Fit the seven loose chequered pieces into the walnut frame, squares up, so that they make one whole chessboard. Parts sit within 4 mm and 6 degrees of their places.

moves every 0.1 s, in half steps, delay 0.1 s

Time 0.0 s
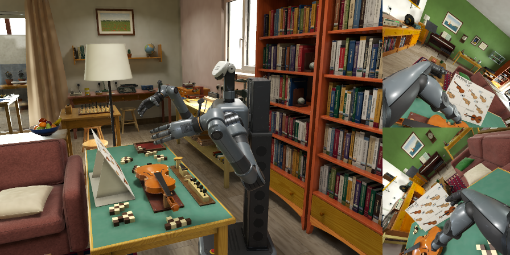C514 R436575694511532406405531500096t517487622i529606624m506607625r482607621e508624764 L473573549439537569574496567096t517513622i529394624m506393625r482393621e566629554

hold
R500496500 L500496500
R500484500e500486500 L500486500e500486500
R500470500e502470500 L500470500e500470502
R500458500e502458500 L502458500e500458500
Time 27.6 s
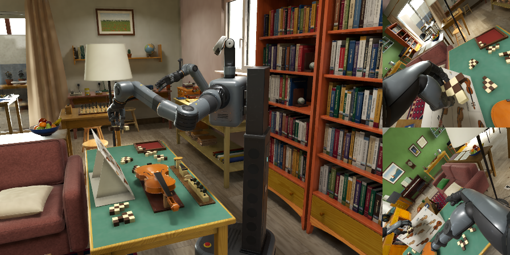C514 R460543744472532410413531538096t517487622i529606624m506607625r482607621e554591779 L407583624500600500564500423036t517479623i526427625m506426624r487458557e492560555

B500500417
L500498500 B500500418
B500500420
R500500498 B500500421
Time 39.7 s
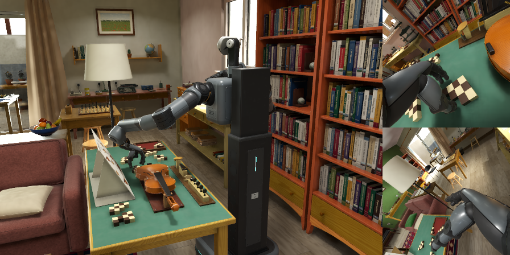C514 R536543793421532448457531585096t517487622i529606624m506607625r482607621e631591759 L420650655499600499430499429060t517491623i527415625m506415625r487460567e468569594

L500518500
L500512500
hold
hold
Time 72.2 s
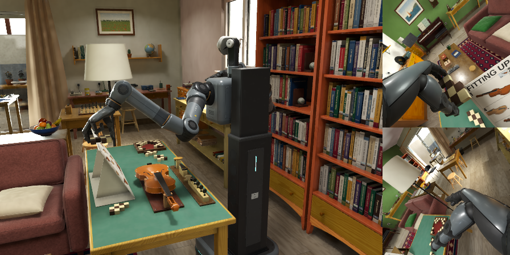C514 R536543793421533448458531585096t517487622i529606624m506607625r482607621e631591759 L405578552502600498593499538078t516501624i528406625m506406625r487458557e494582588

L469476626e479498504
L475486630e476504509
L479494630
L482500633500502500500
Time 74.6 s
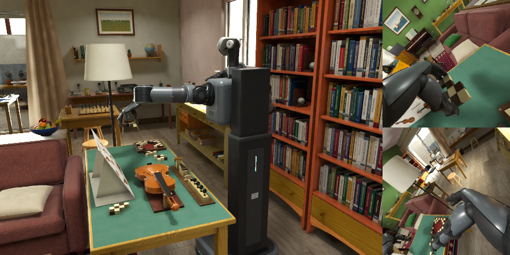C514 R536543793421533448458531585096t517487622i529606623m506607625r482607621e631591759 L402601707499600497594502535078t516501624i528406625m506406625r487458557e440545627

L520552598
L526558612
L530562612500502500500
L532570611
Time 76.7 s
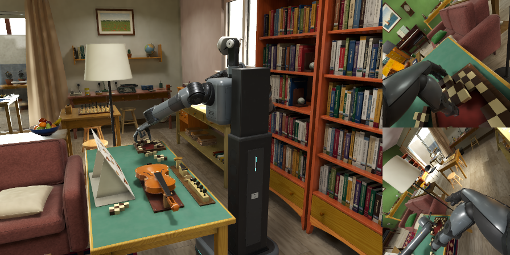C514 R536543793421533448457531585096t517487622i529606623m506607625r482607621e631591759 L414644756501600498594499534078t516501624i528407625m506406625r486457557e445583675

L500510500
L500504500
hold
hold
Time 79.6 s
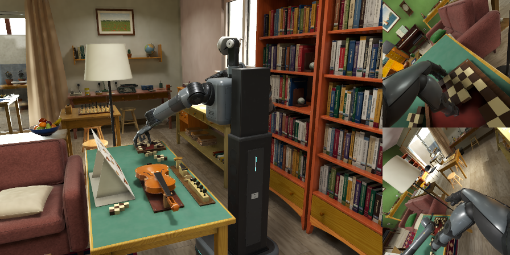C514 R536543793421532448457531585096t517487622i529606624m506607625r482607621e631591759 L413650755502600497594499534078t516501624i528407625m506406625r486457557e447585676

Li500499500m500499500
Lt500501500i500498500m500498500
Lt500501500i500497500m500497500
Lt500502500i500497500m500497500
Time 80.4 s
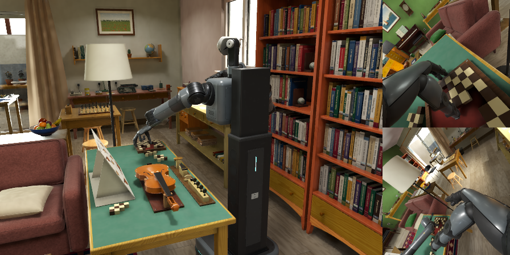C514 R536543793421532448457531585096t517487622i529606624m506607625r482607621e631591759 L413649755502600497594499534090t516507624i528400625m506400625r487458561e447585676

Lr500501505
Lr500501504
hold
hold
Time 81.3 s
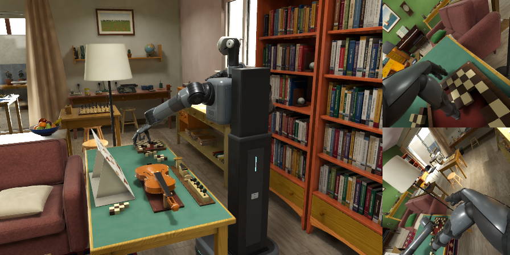C514 R536543793421532448457531585096t517487622i529606623m506607625r482607621e631591759 L412647755501600496594500534091t517507624i529399625m506399625r487460567e446584675

L462492478497500516500
L458492475496502518500e489486485
L462494476495502515500
L471494482498500512500
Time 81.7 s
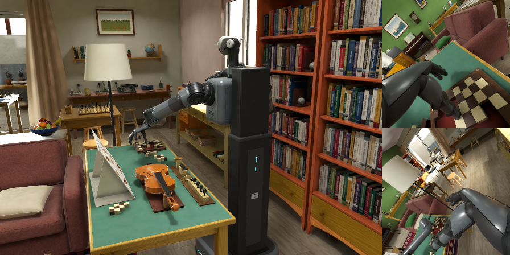C514 R536543793421532448457531585096t517487622i529606624m506607625r482607621e631591759 L405645750490599494594511533091t517507624i529399625m506399625r487460567e444583673

L482500488498500508500
L491508494
L496518497
L500520498
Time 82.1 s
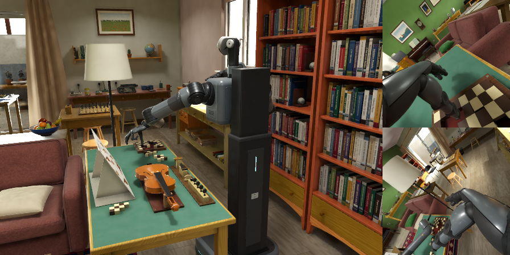C514 R536543793421532448457531585096t517487622i529606623m506607625r482607621e631591759 L400645747484598492593518532091t517507624i529399625m506399625r487460567e444582671

L500518498
L498510500
L494504499
L492500498
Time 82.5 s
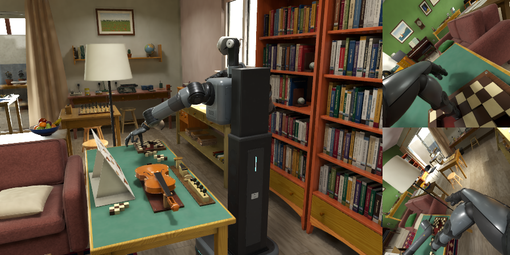C514 R536543793421532448457531585096t517487622i529606624m506607625r482607621e631591759 L400649747484598492593518533091t517507624i529399625m506399625r487460567e444583672

L493500496
hold
hold
L502494500
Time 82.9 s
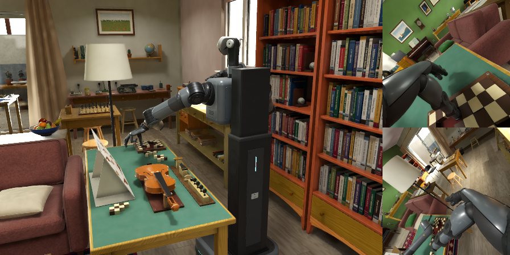C514 R536543793421532448457531585096t517487622i529606624m506607625r482607621e631591759 L398649747484598492593517532092t517508624i529399625m506399625r487460567e444583672

L504488501
L504478503
L502472502
L500478500
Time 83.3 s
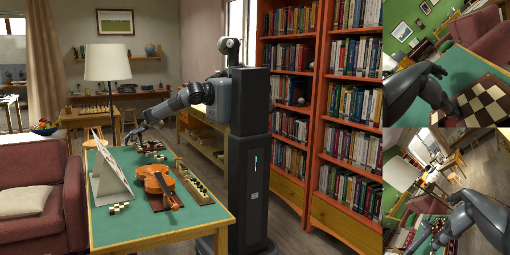C514 R536543793421532448457531585096t517487622i529606624m506607625r482607621e631591759 L399647747484598492593518533091t517507624i529399625m506399625r487460567e444582671

hold
hold
hold
hold
hold
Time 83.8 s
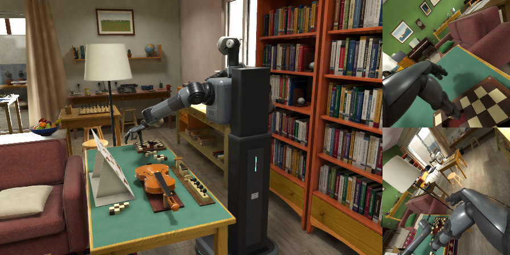C514 R536543793421532448457531585096t517487622i529606623m506607625r482607621e631591759 L399644747484598492593518533091t517507624i529399625m506399625r487460567e443582671

Le506510501
L500500502e518534500
Le531552498
L498500498e539558500
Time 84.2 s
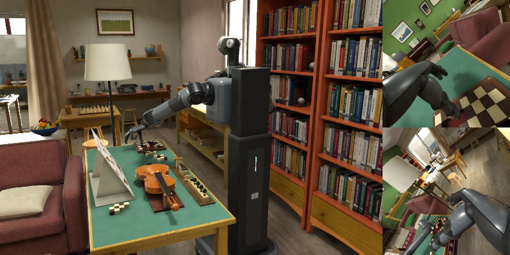C514 R536543793421532448457531585096t517487622i529606624m506607625r482607621e631591759 L399644747484598492593517532091t517507624i529399625m506399625r487460567e445585671

Le542556503
L498500498e545554507
Le549550512
L498502498500498502500e552544517
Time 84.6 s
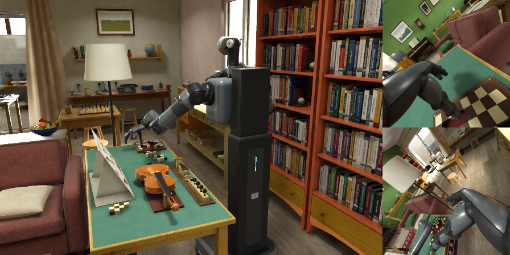C514 R536543793421532448457531585096t517487622i529606624m506607625r482607621e631591759 L399644747485599492593517532091t517507624i529399625m506399625r487460567e454597671

Le555540522
Le554536524
L498500498e554530526
L498502498e541520519
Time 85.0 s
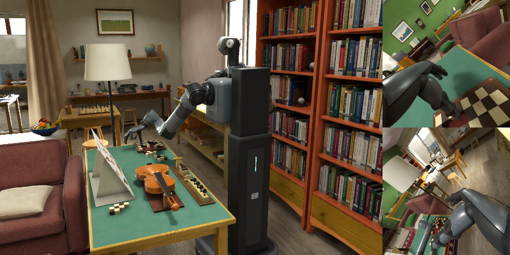C514 R536543793421532448457531585096t517487622i529606623m506607625r482607621e631591759 L399644747485598492593517533091t517507624i529399625m506399625r487460567e465605676

hold
hold
hold
L502498498502510500500t500495500i500505500m500505500
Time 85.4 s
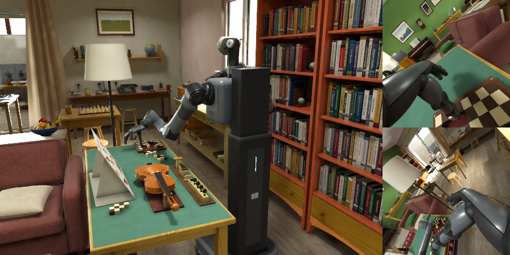C514 R536543793421532448457531585096t517487622i529606624m506607625r482607621e631591759 L399644747484598492593518533091t517507624i529399625m506399625r487460567e470608678

L508496493502522498500
L513496486500540498500i500504500
L514496482501556496500t500497500m500502500
L519496477501568494500t499500500m500501500
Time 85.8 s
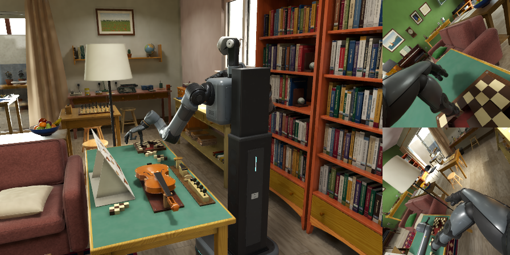C514 R536543793421532448457531585096t517487622i529606624m506607625r482607621e631591759 L401644745484599496598516512081t517502624i528405625m506404625r487460567e471611671

L522496474501576494500e491502388
L526496473501580496500t500501500e485488387
L528496471499580496500
L528496471499580496500
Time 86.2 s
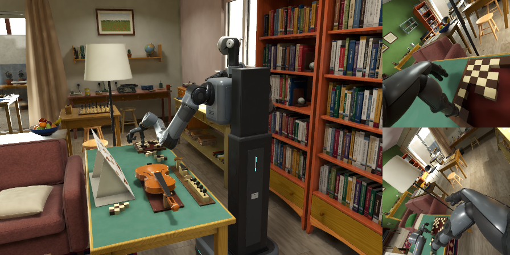C514 R536543793421532448457531585096t517487622i529606623m506607625r482607621e631591759 L407643739490599503586511450081t517502624i528405625m506405625r487460567e468610643

L529496469496580497500
L531496468495578497500
L536498465495578497500
L539502461493576496500
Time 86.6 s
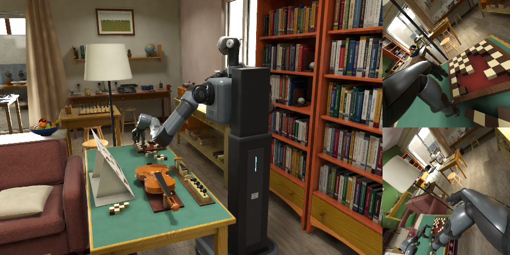C514 R536543793421532448457531585096t517487622i529606624m506607625r482607621e631591759 L413643733494600504550507414081t517502624i528405625m506405625r487460567e463601629

L544504458491572496500
L548506455491566496500
L551508453491556496500
L541514460493538496500
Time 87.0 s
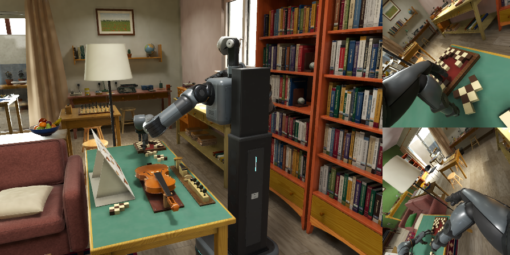C514 R536543793421532448457531585096t517487622i529606623m506607625r482607621e631591759 L423644724497600500501500400081t517502624i528405625m506405625r487460567e455585618

L527516471496520497500
L512514484498508498500
L503510495
L500506500
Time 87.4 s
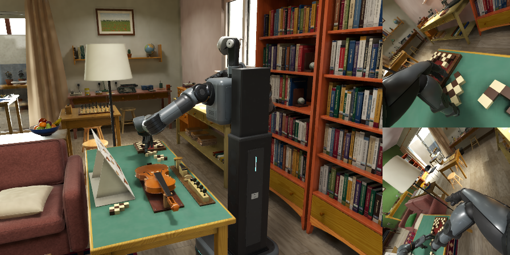C514 R536543793421532448457531585096t517487622i529606623m506607625r482607621e631591759 L428647718498600498487498401081t517502624i528405625m506405625r487460567e455581614

hold
hold
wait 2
L500510500
L500520500
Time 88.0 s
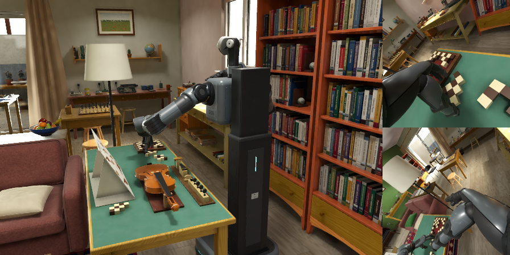C514 R536543793421532448457531585096t517487622i529606624m506607625r482607621e631591759 L428647719499600498487498401081t517502624i528405625m506405625r487460567e455581614

L500524500
L500524502500502500500
L500518502
L500510500
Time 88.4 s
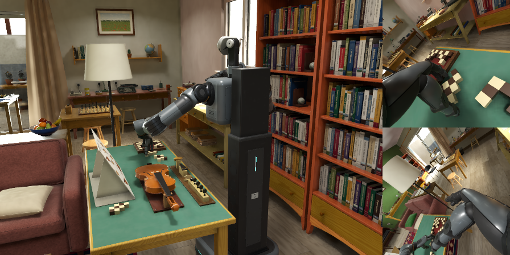C514 R536543793421532448457531585096t517487622i529606624m506607625r482607621e631591759 L428652719499600498487498401081t517502624i528405625m506405625r487460567e455583616

L500506498
hold
hold
hold
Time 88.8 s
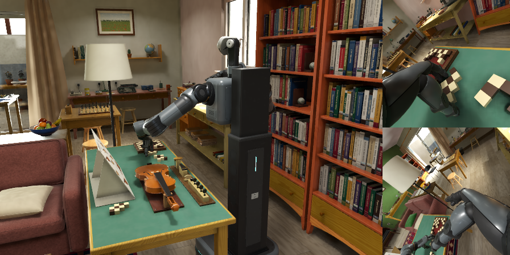C514 R536543793421532448457531585096t517487622i529606624m506607625r482607621e631591759 L428654719499600498486498401081t517502624i528405625m506405625r487460567e455584616

hold
Lt500496500i500505500m500505500
Lt500490500i499510500m500511500
Lt500490500i499511500m500512500
Lt500490500i499509500m500505500
Lt500497500i500504500m500505500
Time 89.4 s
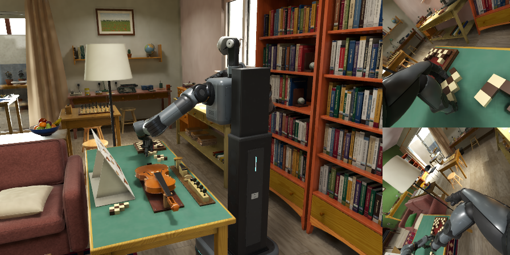C514 R536543793421532448457531585096t517487622i529606623m506607625r482607621e631591759 L428654719499600498486498401061t517493624i527415625m506416625r487460567e455584616

Lt500499500i500500499m500502500
Lt500494500i500503500m500505499r500500498
Lt501486499i500506500m500506499r500500497
L500492500t501485499i500507500m500507499
L500480500t501484499i499508500m500509499r500500497
L501466506500492500500i499509499m500510498r500500497
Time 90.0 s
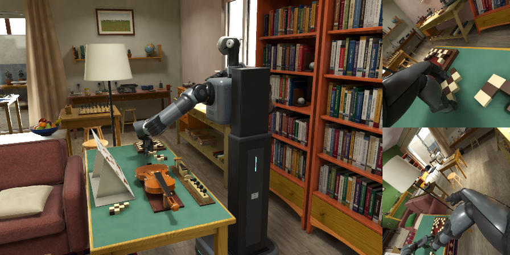C514 R536543793421532448457531585096t517487622i529606623m506607625r482607621e631591759 L428653719499600498486498401058t517491624i527417625m506417625r487460564e455583616

L501454516502482500500r500500497
L500450531500466500500t501484498r500500497
L501452545500448498500
L499456555500438500500t501483499m500508499r500499497
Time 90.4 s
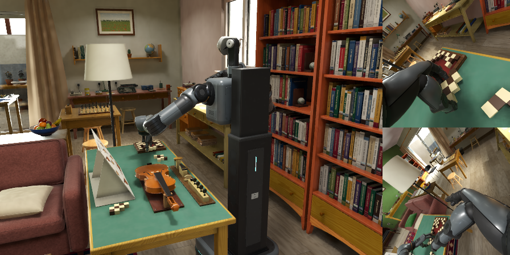C514 R536543793421532448457531585096t517487622i529606624m506607625r482607621e631591759 L428645722499600498500498400057t517492624i527418625m506418624r487459560e455583615

L496460556500432500500
L496466556502430500500
L496472558502426500500r500499499
L496482556500426500500
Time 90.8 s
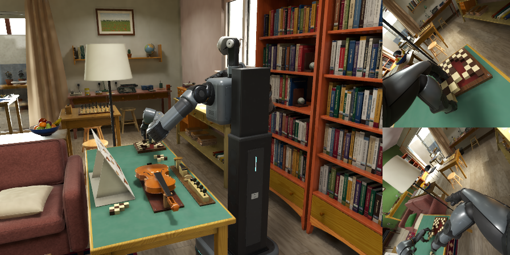C514 R536543793421533448457531585096t517487622i529606624m506607625r482607621e631591759 L427636734499600498548498412057t517492624i527418625m506418624r487459557e457594625

L498492557500426500500
L502502558500426500500
L507506557498426500500
L509510557498426500500
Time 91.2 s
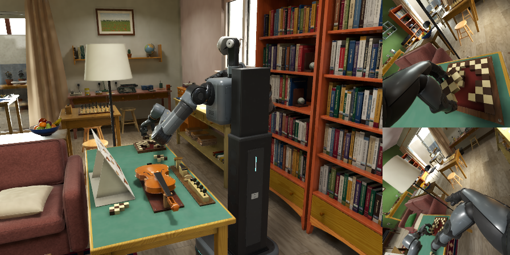C514 R536543793421533448458531585096t517487622i529606624m506607625r482607621e631591759 L427634748500600498590499457057t517492624i527418625m506418625r486458557e461606653

L508514559498426502500
L511516555498430502500
L514516552500434500500
L512516541500448500500
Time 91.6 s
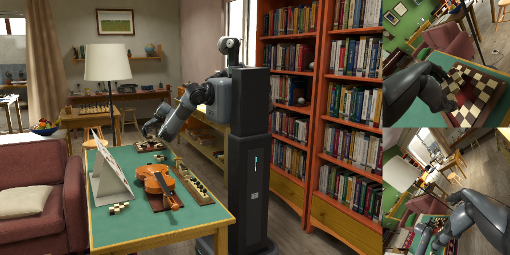C514 R536543793421533448458531585096t517487622i529606624m506607625r482607621e631591759 L428636759500600498600500504057t517492624i527418625m506418625r486458557e467607673

L506516528500466502500
L503512515500480502500
L501508504
L500504500
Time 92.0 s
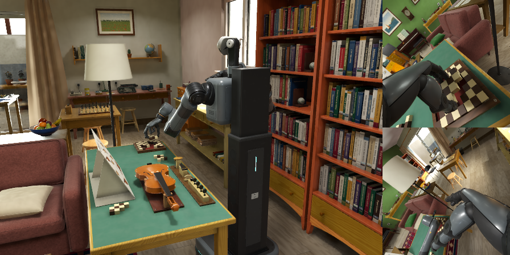C514 R536543793421533448458531585096t517487622i529606624m506607625r482607621e631591759 L430639766499600498594502533057t517492624i527418625m506418625r486458557e472605687

hold
hold
hold
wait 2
L499510496502502498500
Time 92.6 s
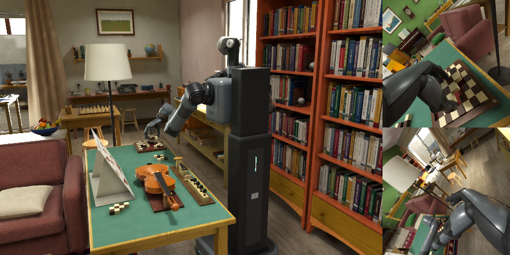C514 R536543793421532448457531585096t517487622i529606624m506607625r482607621e631591759 L430639766499600498595501533057t517492624i527418625m506418625r486458557e472605687

L497520495503504496500
L497524495
L498522498
L500520500
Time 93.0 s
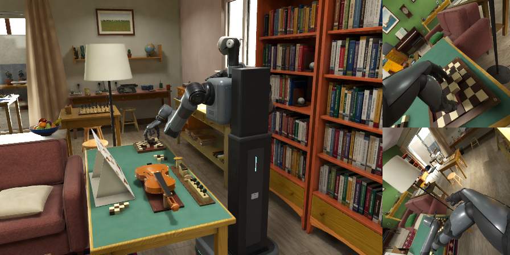C514 R536543793421532448457531585096t517487622i529606624m506607625r482607621e631591759 L429643765501600499595500531057t517492624i527418625m506418625r486458557e473606685

L500512500
hold
hold
hold
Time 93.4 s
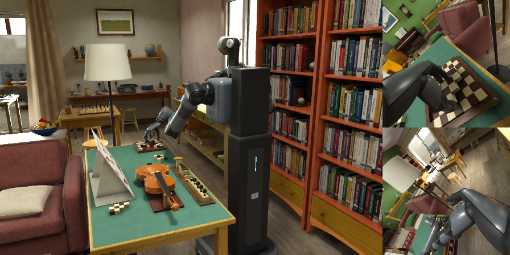C514 R536543793421532448457531585096t517487622i529606623m506607625r482607621e631591759 L429646765501600499595500531057t517492624i527418625m506418625r486458557e473607685

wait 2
L502502500
L502504500
L500504500
L500504500
L500506500
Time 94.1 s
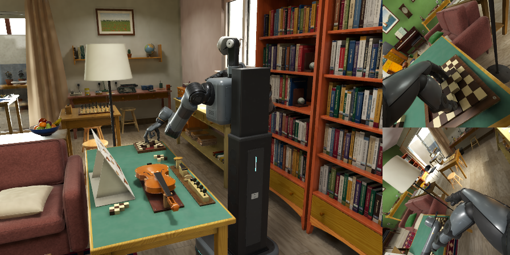C514 R536543793421532448457531585096t517487622i529606624m506607625r482607621e631591759 L430646765501600499595500531057t517492624i527418625m506418625r486458557e473607685

L500506498
L500504498
hold
hold
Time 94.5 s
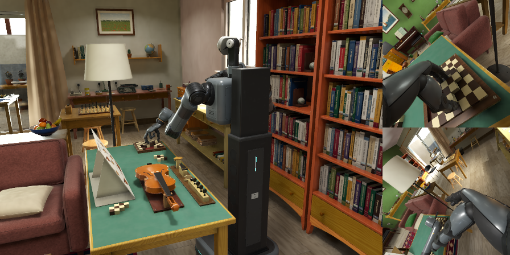C514 R536543793421532448457531585096t517487622i529606623m506607625r482607621e631591759 L430648765501600499595500531057t517492624i527418625m506418625r486458557e473607685

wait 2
Lt501491500i500504500m500504499
Lt499500500i500501500m500501500
Lt500501500i500499500m500499500
Lt500501500i500498500m500498500
Lt500501500i500497500m500497500
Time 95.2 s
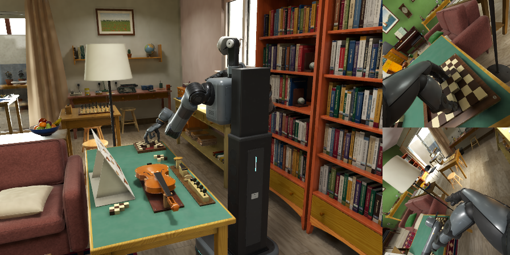C514 R536543793421532448457531585096t517487622i529606624m506607625r482607621e631591759 L430648765501600499595500531060t517494624i527417625m506417625r486458557e473607685

Lt500502500i500497500m500497500
Lt500504500i501495500m500494500r500501504
Lt500502500r500501505
Lr500501505
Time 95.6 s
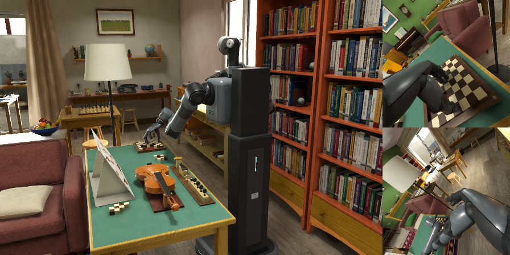C514 R536543793421532448457531585096t517487622i529606624m506607625r482607621e631591759 L430647765501600499595500531066t517496624i527413625m506413625r487458558e473607685

Lr500501505
Lr500501505
hold
hold
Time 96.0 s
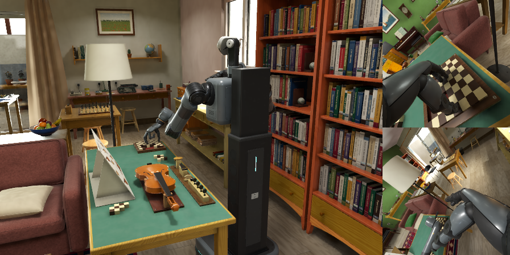C514 R536543793421532448457531585096t517487622i529606623m506607625r482607621e631591759 L430647765501600499595500531070t517497624i527411625m506410625r487460565e473607685

L488492489t500505500i501494500m500495500e486498489
L475482474502500502500
L459468451504500503500m500496500
L451458432507500506500i500499500
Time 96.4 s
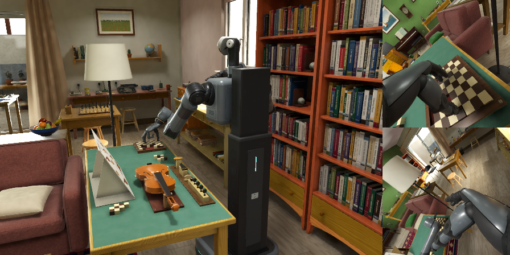C514 R536543793421532448457531585096t517487622i529606623m506607625r482607621e631591759 L427646762500600499595500531078t517500624i528406625m506406625r487460566e471607682

L448450418510500510500
L449446410513500515500
L452444406513500517500e482502398
L456444407510500519500
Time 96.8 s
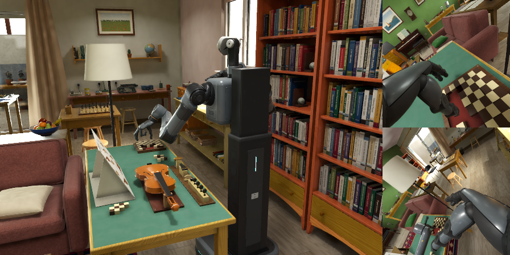C514 R536543793421532448457531585096t517487622i529606624m506607625r482607621e631591759 L416636746493600507595504531080t516502624i528405625m506405625r487460566e467609665

L457444403507500516500
L458444397502500511500
L459444393496500507500
L461446392495500505500e496478420
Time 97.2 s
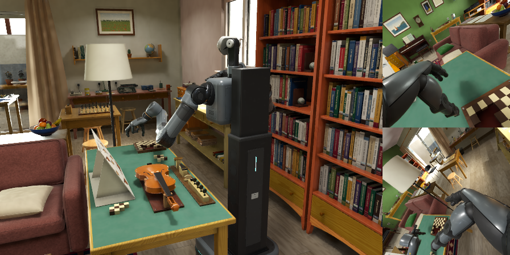C514 R536543793421532448457531585096t517487622i529606624m506607625r482607621e631591759 L406623725483598513594513531080t516502624i528405625m506405625r487460566e465608644

L462448390493498503500e500474420
L464448388493498503500e507474428
L466448389493500503500e514476431
L470448388491500502500e518478434
